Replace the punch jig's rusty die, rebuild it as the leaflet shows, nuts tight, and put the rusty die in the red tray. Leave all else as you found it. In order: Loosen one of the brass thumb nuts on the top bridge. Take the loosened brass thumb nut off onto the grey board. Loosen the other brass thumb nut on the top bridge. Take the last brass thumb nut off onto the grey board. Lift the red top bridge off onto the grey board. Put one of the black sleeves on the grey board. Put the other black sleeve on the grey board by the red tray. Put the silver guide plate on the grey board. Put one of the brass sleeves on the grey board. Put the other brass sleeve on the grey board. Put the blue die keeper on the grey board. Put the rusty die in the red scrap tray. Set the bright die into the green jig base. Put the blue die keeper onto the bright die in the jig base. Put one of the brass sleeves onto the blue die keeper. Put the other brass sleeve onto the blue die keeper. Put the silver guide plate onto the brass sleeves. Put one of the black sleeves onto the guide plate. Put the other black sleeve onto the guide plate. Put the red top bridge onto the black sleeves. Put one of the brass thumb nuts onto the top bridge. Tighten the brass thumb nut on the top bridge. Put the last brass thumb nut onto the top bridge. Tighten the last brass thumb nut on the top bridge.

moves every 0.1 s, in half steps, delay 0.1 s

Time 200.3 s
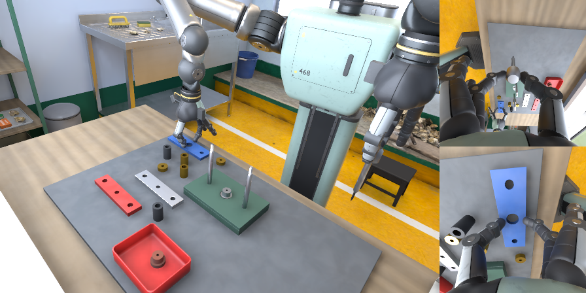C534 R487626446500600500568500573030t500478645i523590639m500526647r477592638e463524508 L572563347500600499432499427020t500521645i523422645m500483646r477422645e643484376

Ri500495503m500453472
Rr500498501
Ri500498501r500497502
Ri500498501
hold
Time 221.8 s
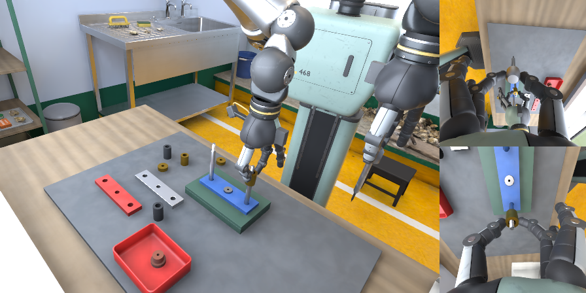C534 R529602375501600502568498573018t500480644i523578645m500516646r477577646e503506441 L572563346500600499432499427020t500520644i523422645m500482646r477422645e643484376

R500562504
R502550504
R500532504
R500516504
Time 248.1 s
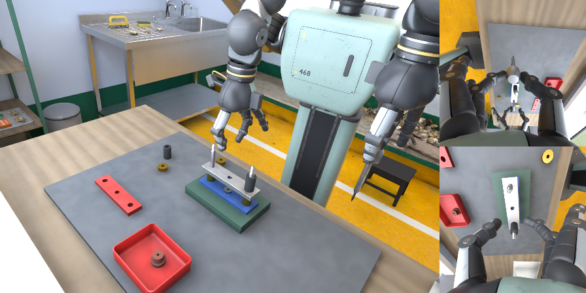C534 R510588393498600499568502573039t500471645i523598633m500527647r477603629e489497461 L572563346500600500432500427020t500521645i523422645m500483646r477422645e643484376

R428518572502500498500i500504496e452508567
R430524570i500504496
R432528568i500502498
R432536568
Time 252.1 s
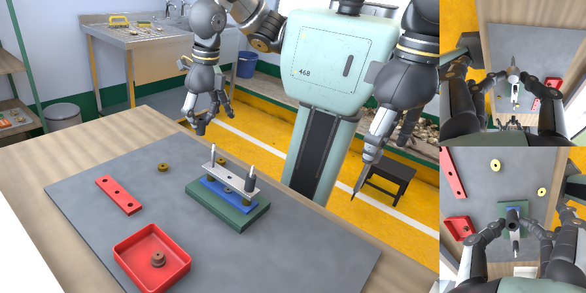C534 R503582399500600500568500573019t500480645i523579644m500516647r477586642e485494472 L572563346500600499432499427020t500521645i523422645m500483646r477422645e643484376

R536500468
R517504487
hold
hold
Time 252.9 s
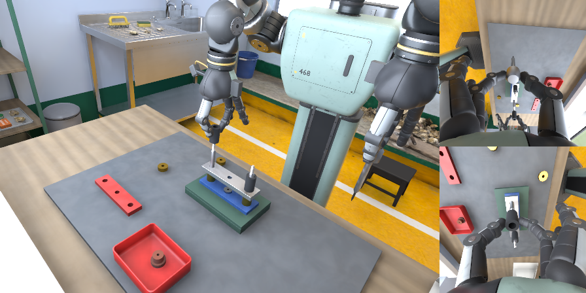C534 R507587396502600501568498573019t500480645i523579644m500516647r477586642e487496466 L572563346500600499432499427020t500521645i523422645m500483646r477422645e643484376

R500548502500500498500
R502554504
R502558504
R500550504
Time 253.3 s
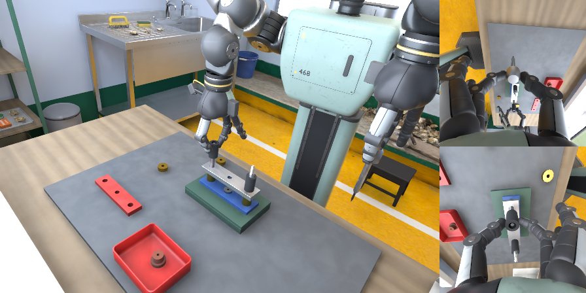C534 R507599396502600501568498573019t500480645i523579644m500516647r477586642e484503463 L572563346500600499432499427020t500521645i523422645m500483646r477422645e643484376

R500534502
R500514502
hold
R502500504
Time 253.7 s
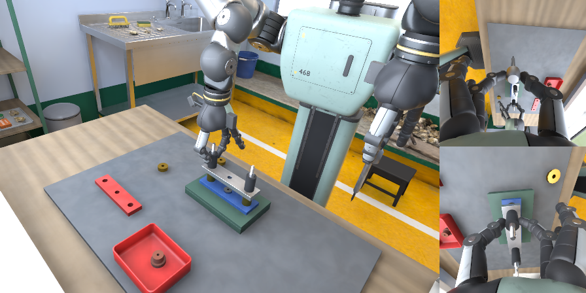C534 R506603396502600501568498573019t500480645i523579644m500516647r477586642e483505462 L572563346500600499432499427020t500521645i523422645m500483646r477422645e643484376

hold
Rt500506498i500499501m500490497r500502499
Rt500502499i500500501m500497499r500501500
Rt500499500i500500499m500501500
Ri500500499
Rt500499500m500501500
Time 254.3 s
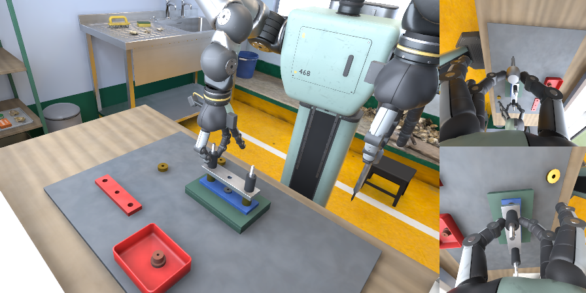C534 R507603396502600501568498573022t500479645i523578644m500518647r477586642e483505462 L572563346500600499432500427020t500521645i523422645m500483646r477422645e643484376

Rt500499500i500501500m500501500
R500494502t500497500i500504499m500504500r500503498
R500472502t500493500i500508496m500508500r500507495
R496448500t500489500i500512493m500510500r500509493e515470511
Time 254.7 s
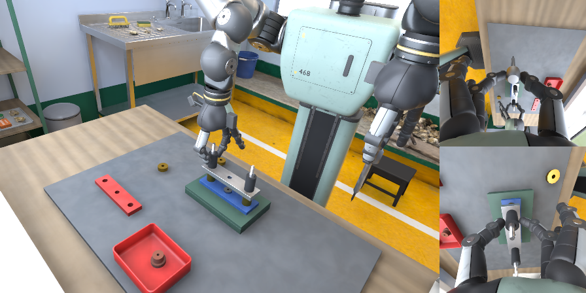C534 R507601396502600501568498573028t500476645i523582643m500521647r477587642e483504463 L572563346500600500432500427020t500521645i523422645m500483646r477422645e643484376

R488426499t500488500i500513492m500511500r500513490
R476418497t500488500i500515491m500512500r500512491
R462432494i500511493r500509493
R447456491500500502500t500495500i500507495
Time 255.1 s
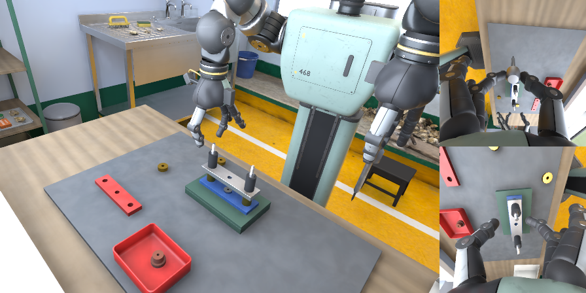C534 R500585394502600501568498573054t500463645i523600631m500535647r477598633e486496467 L572562347500600499432499427020t500521645i523422645m500483646r477422645e643484376

R431484488t500498500i500503497r500505496
R417506485i500503497r500504496
R413526483
R411538483i500503498r500502498
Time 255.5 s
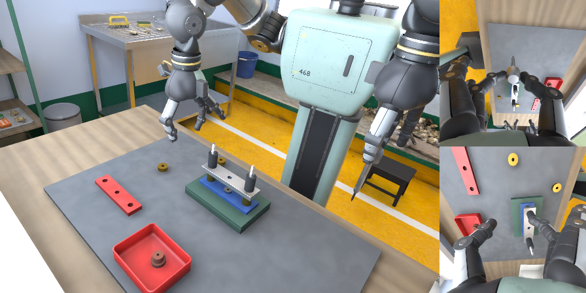C534 R484586391502600501568498573056t500462645i523599632m500536647r477601630e486498465 L572563346500600499432499427020t500521645i523422645m500483646r477422645e643484376

R417546485
R417554485i500503497
R423558486i500502498e486554467
R425560486498500504500e486560467
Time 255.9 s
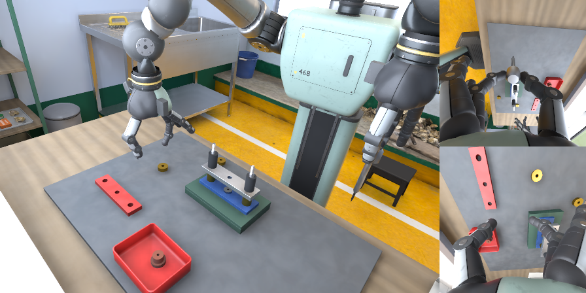C534 R464599387502600501568498574056t500462645i523602629m500536647r477603629e483508459 L572563346500600499432499427020t500521645i523422645m500483646r477422645e643484376

R425562486e488568465
R429562488e494570460
R441556489e500564462
R460540492e502552470
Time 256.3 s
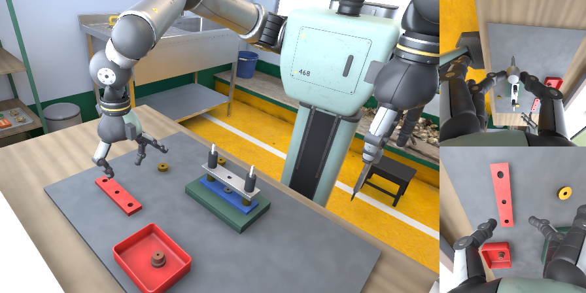C534 R451611384501600501568499574056t500462645i523602629m500536647r477603629e481521452 L572563346500600499432500427020t500521645i523422645m500483646r477422645e643484376

R478522497
hold
hold
hold
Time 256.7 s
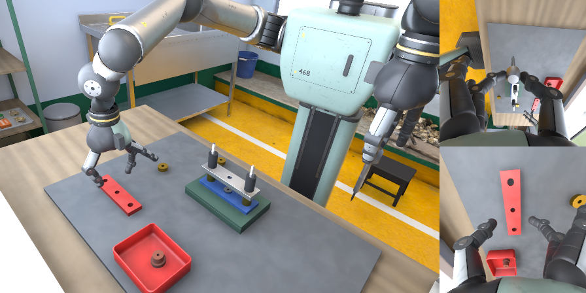C534 R448614384500600500568500574056t500462645i523602629m500536647r477603629e481525450 L572563346500600499432499427020t500521645i523422645m500483646r477422645e643484376

hold
hold
R502516504t500504500m500496500
R502534504500502500500t500505500m500495500
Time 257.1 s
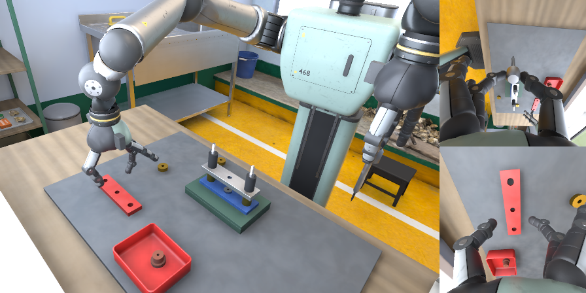C534 R448617384500600501568500573054t500463645i523602629m500535647r477603629e481525450 L572563346500600499432500427020t500521645i523422645m500483646r477422645e643484376

R500548504m500495500
R500550502t500505500m500494500
R500542504t500505500m500494500e496538494
R502528504498500500500t500505500m500494500e496532496
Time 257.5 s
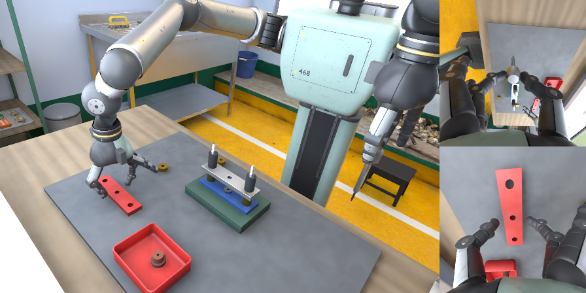C534 R447626384500600501568499573044t500468645i523602629m500529647r477603629e480532449 L572563346500600499432500427020t500521645i523422645m500483646r477422645e643484376

R502512504t500505500m500494500
Rt500505500m500494500
Rt500505500m500494500
Rt500501500m500498499
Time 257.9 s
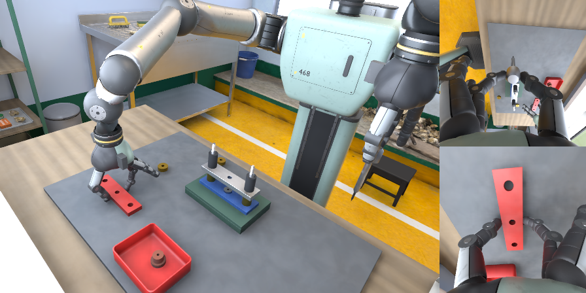C534 R448627384500600500568500573036t500472645i523602629m500525647r477603629e479533450 L572562347500600499432499427020t500521645i523422645m500483646r477422645e643484376

Rt500508498i500498502m500486496r500498502
Rt500516495i500494505m500475490r500494505
Rt500522492m500467485
R500496502i500494505r500494505
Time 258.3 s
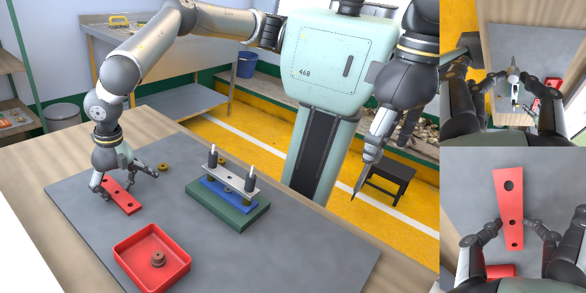C534 R447627384500600500568500573032t500474645i523598633m500524646r477598633e479533450 L572563346500600499432500427020t500521645i523422645m500483646r477422645e643484376

R502486502t500521492i500494505m500467485r500494505
R502462502i500493505r500494505
R506434502i500493505r500493505
R518406503r500493504
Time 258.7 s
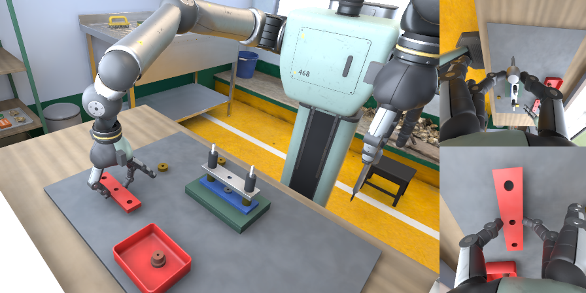C534 R448619384500600500568500573032t500474645i523590639m500523646r477591639e479529451 L572563346500600500432500427020t500521645i523422645m500483646r477422645e643484376

R532394504i500494504
R546394505r500495503
R560406505r500493504e519440509
R572422506e521440511
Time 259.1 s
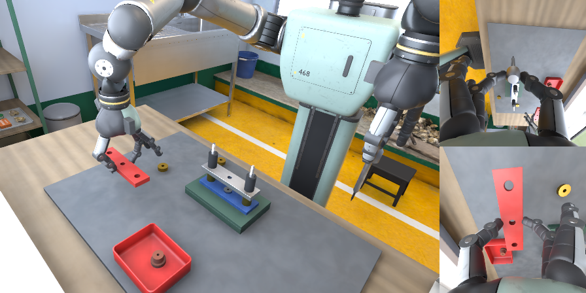C534 R458598384500600499568500573032t500474645i523585642m500523646r477584643e481516455 L572562346500600499432500427020t500521645i523422645m500483646r477422645e643484376

R584430505e527436513
R595442507e525448511
R599452507e524456507
R603462506e526460503
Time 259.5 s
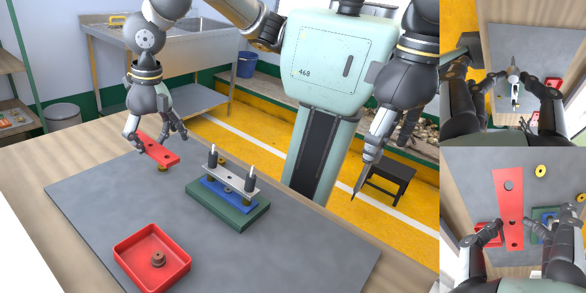C534 R476588385500600500568500573032t500474645i523585642m500523646r477581644e486504459 L572563346500600500432500427020t500521645i523422645m500483646r477422645e643484376

R603472506e524470499
R606480506500498500500e522480493
R606486506e528476490
R606496506e529480484
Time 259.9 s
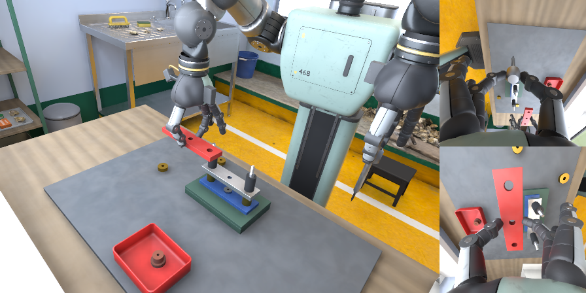C534 R499585385500600500568500573032t500474645i523585642m500523646r477581644e490498459 L572563346500600500432500427020t500521645i523422645m500483646r477422645e643484376

R603504506e525492481
R578512506e515506479
R554516503e507510480
R526510503e503508486
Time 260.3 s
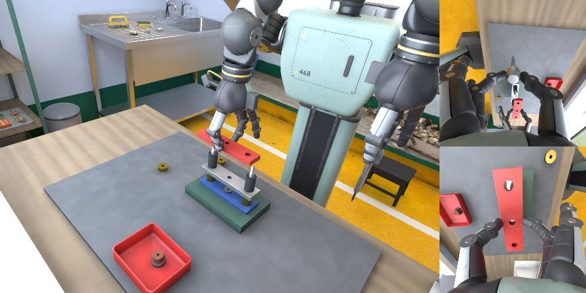C534 R517588386500600500568500573032t500474645i523585642m500523646r477581644e494497456 L572563346500600500432500427020t500521645i523422645m500483646r477422645e643484376

Re502504494
hold
hold
R502508502502500500500
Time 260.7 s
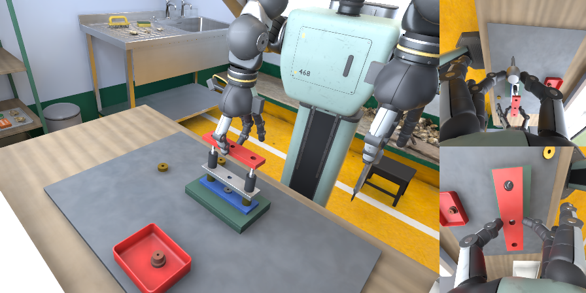C534 R517588386500600500568500573032t500474645i523585642m500523646r477581644e494498455 L572563346500600500432500427020t500521645i523422645m500483646r477422645e643484376

R504522502
R504532502502500500500
R502534502
R500528502
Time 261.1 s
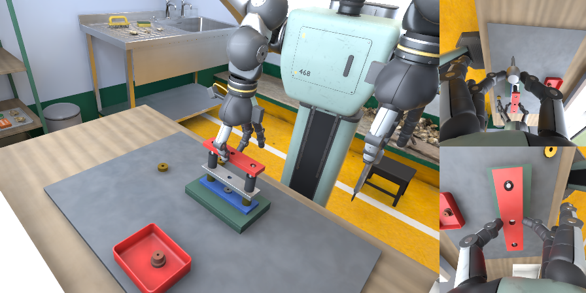C534 R518595385500600502568499573032t500474645i523585642m500523646r477581644e493501452 L572563346500600500432500427020t500521645i523422645m500483646r477422645e643484376

R500518504
R500506504
hold
hold
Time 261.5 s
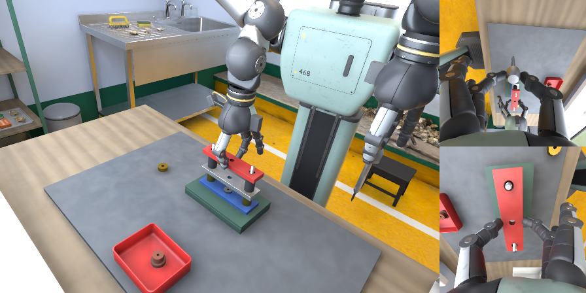C534 R518598385500600501568499573032t500474644i523585642m500523646r477581644e493503452 L572563346500600500432500427020t500521645i523422645m500483646r477422645e643484376

hold
R500502504t500511497m500483495
Rt500499500m500499500
Rm500501500
hold
Rt500499500
R500496504m500501500
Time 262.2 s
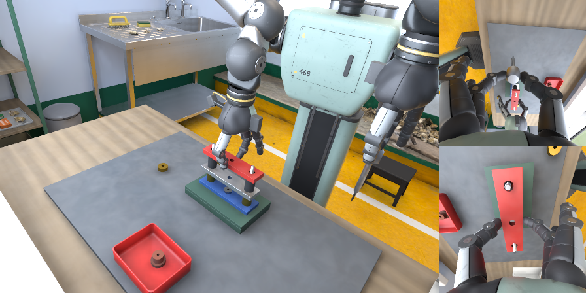C534 R517598385500600502568499573036t500472645i523585642m500525647r477581644e492503452 L572563346500600500432500427020t500521645i523422645m500483646r477422645e643484376

R500474506t500495500i500501499m500505500r500501499
R499450514500498500500t500493500i500509494m500508500r500511493
R498440536500494500500i500513491m500506500r500516490e500464536
R495446560498492500500t500497500i500514490e487464555
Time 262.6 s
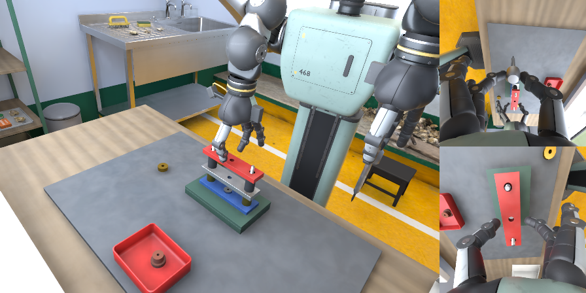C534 R517589390500600501566499575048t500466645i523594636m500532647r477592638e493498456 L572563346500600500432500427020t500521645i523422645m500483646r477422645e643484376

R491464585498492500500i500508494r500511492
R489486601500492500500i500505495r500508494
R488514605500492500500i500504496r500506495
R489538599500492500500
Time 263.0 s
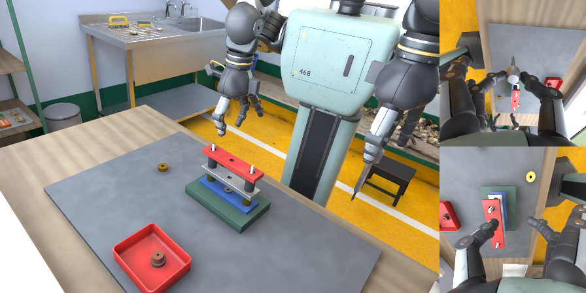C534 R515588411500600500561500579049t500466645i523598633m500532647r477601630e484495473 L572563347500600500432499427020t500521645i523422645m500483646r477422645e643484376

R493562589500492500500
R496578572500492498500r500501499e465536528
R497588548500492498500
R500588530500492500500
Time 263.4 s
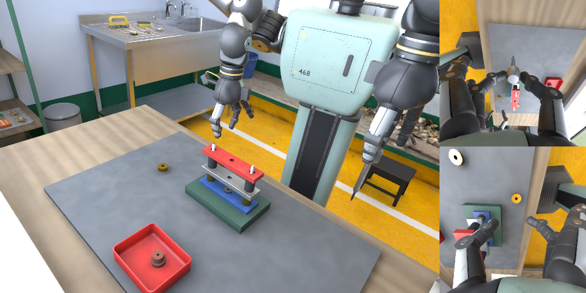C534 R514606424500600500556500583049t500466645i523598633m500532647r477602629e475503481 L572563347500600499432499427020t500521645i523422645m500483646r477422645e643484376

R501566516500494500500
R502540506
R502516502
hold
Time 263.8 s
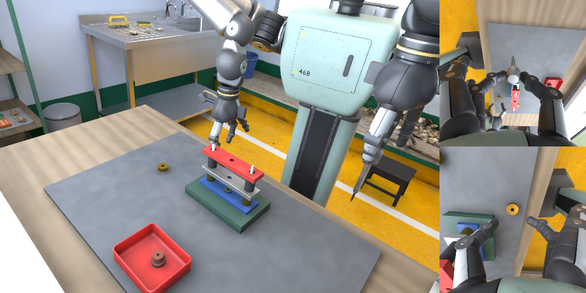C534 R514614426500600500555500584049t500466645i523598633m500532647r477602629e473509478 L572563346500600499432500427020t500521645i523422645m500483646r477422645e643484376

hold
hold
R500518502500498500500t500501500m500498500
R502538502t500505500m500495500
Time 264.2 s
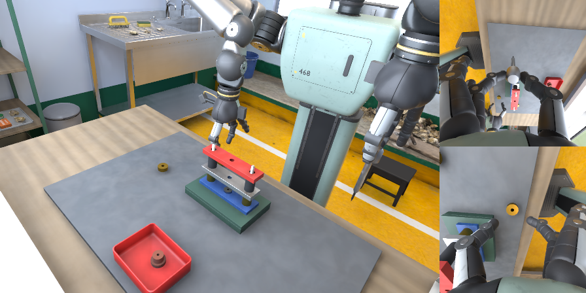C534 R514615426500600500554500584049t500466645i523598633m500532647r477602629e472510477 L572563347500600499432499427020t500521645i523422645m500483646r477422645e643484376

R502550500500498500500
R502552500500496500500t500505500m500495500e498526472
R502544502t500505500m500495500
R502530502t500505500m500495500
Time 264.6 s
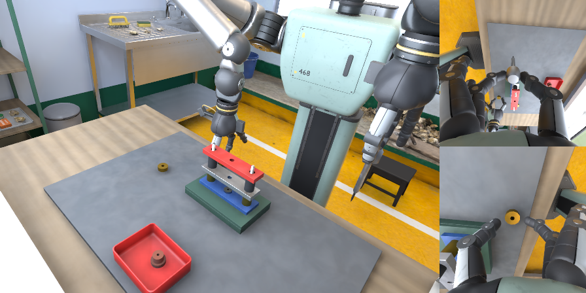C534 R514627425500600500552500585037t500471645i523598633m500526647r477602629e472515472 L572563346500600499432500427020t500521645i523422645m500483646r477422645e643484376

Rt500505500m500495500
R500502502t500505500m500495500
Rt500505500m500495500
Rt500505500m500495500
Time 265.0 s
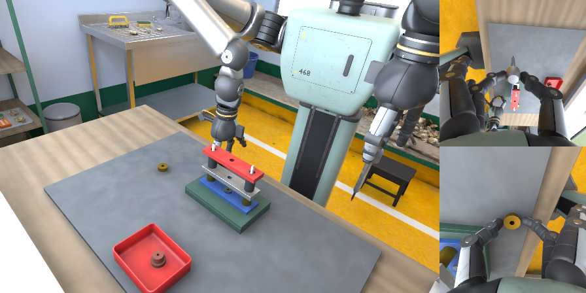C534 R514628426500600500552500585029t500476645i523598633m500522647r477602629e471517471 L572563347500600499432499427020t500521645i523422645m500483646r477422645e643484376

Rt500499500m500494500
Rt500501500m500498499
Rt500504499i500503497m500493498r500499501 Lt500487495m500518493
Rt500508498i500501500m500489496r500494505
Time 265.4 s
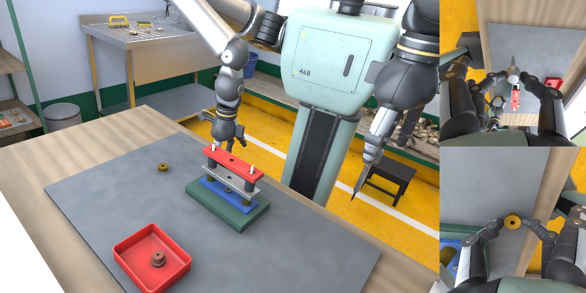C534 R514628426500600500552500585027t500476645i523598633m500521647r477602629e471517472 L572563346500600499432499427020t500521645i523422645m500483646r477422645e643484376

Rt500509497i500497503m500486495
Ri500495504r500494505
Ri500494505m500487496r500494505
Rt500507498i500493505m500489497r500494505
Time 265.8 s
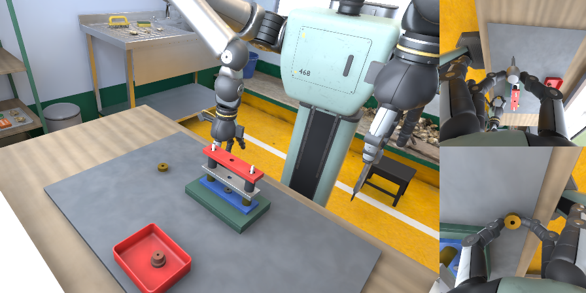C534 R514628425500600500552500585025t500478644i523594636m500520646r477596635e471517471 L572563346500600499432500427020t500520644i523422645m500482646r477422645e643484376

Rt500508498m500488497r500493505
Rm500488496
Ri500497502
Ri500496502r500497502
Rr500496502
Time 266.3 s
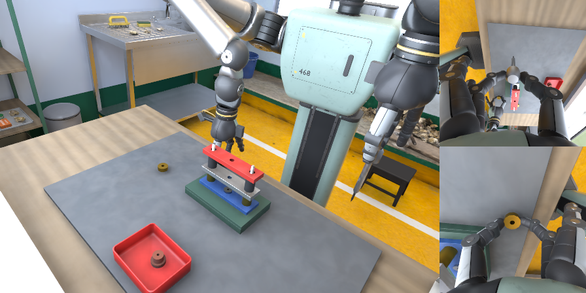C534 R514628425500600500552500585025t500477645i523588641m500519646r477589640e471517472 L572563346500600499432500427020t500520644i523422645m500482646r477422645e643484376

R500496502500498500500
R500476502500484500500i500496502
R502450500500464500500i500495502m500490497r500496502
R504426494500432500500t500505498i500496502m500494498
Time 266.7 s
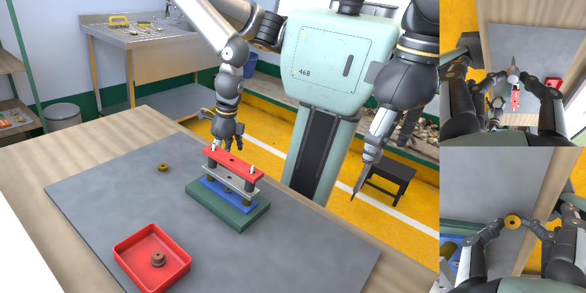C534 R514623425500600500541500591024t500477645i523583643m500520646r477584642e472514474 L572563346500600500432500427020t500520644i523422645m500482646r477422645e643484376

R505412488500402500500t500504499i500499500m500495499r500498501e523440523
R507408478500390500500t500505499i500502499m500493498e531438514
R508414468500390500500t500506498i500501500m500491497e534444504
R511420453500388500500t500507498i500499501m500489496r500499500e539450488
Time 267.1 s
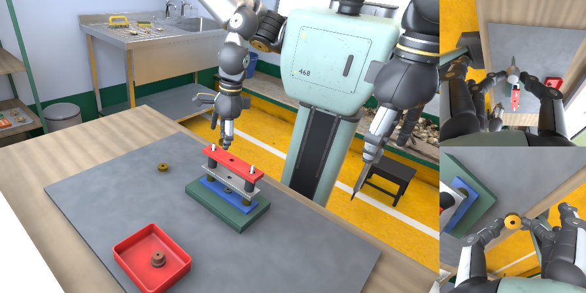C534 R515602419500600500456500590025t500478645i523583643m500520647r477582643e478501478 L572563347500600499432500427020t500520644i523422645m500482646r477422645e643484376

R515428443500386500500i500496502m500488496r500498501e547454475
R518442433500390500500t500508498i500497501m500487496r500497501e552462461
R522454425500390500500r500497501e557468449
R523466417500388500500i500498501e563474440
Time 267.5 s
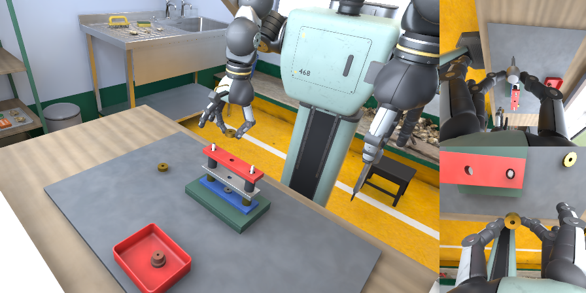C534 R519591406500600500407500537024t500478645i523579644m500520646r477579644e489492470 L572563346500600499432500427020t500520644i523422645m500482646r477422645e643484376

R523478415500390500500t500509497e565480436
R523488413500388500500e568488432
R521494415500390498500e571494434
R520502425500404498500
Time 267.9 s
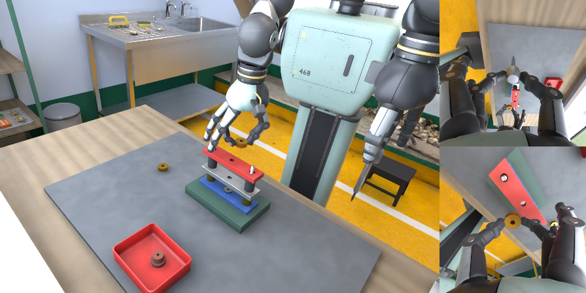C534 R523588387500600501410500457024t500478645i523578645m500520647r477578645e504488456 L572563346500600499432500427020t500520644i523422645m500482646r477422645e643484376

R515504439498420500500
R508504468498454500500
hold
hold
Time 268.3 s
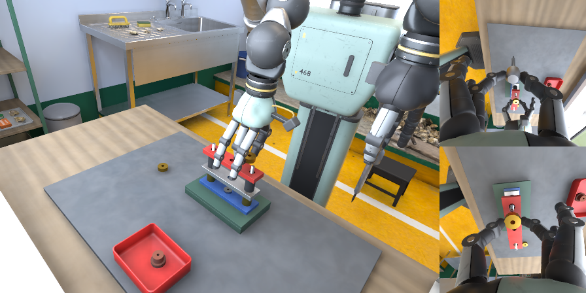C534 R525589378500600501432500427024t500478645i523578645m500520647r477578645e511489450 L572563346500600500432500427020t500520644i523422645m500482646r477422645e643484376

hold
hold
hold
R512502493498510500500
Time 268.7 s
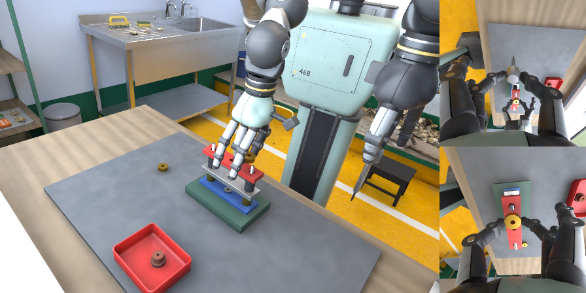C534 R525589377500600500431500428024t500478645i523578645m500520647r477578645e511489450 L572563346500600500432500427020t500520644i523422645m500482646r477422645e643484376

R519504487498516500500
R516502491500512500500
hold
hold
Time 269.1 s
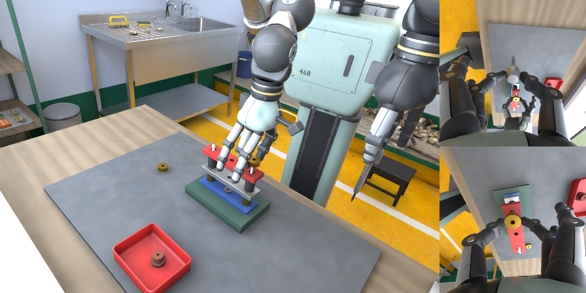C534 R528590375500600500426500433024t500478645i523578645m500520647r477578645e512490448 L572563346500600500432500427020t500520644i523422645m500482646r477422645e643484376

hold
hold
hold
R500502502
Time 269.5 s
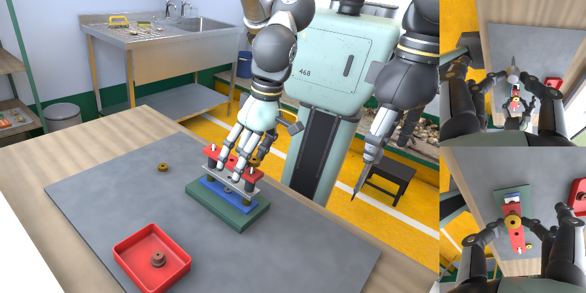C534 R528590375500600500426500433024t500478645i523578645m500520647r477578645e512490448 L572563346500600500432500427020t500520644i523422645m500482646r477422645e643484376

R500504502
R500508504
R500508504
hold
